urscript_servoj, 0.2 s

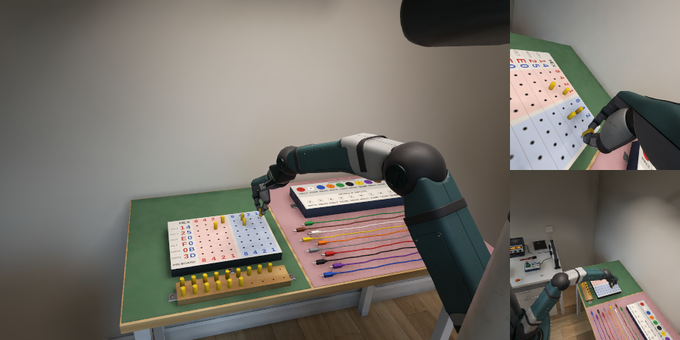R joints -29 35 81 28 0, 640 341 94, -1 0 -100, 87 48 -1, 0, tips 15 35 124, 16 57 125, 7 44 63. Torso joints 488. Camera -274 411 692, 89 -5 -45, -4 -100 3
servoj([-0.5094, 0.6132, 1.4118, 0.4803, 0.0039])
rq_move(254)
set_thumb([0.015, 0.035, 0.124])
set_index([0.016, 0.057, 0.125])
set_middle([0.007, 0.044, 0.063])
set_torso([0.488])

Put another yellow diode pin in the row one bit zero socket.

servoj([-0.4941, 0.6603, 1.3747, 0.4595, -0.0050])
rq_move(255)
set_thumb([0.017, 0.047, 0.120])
set_index([0.018, 0.044, 0.120])
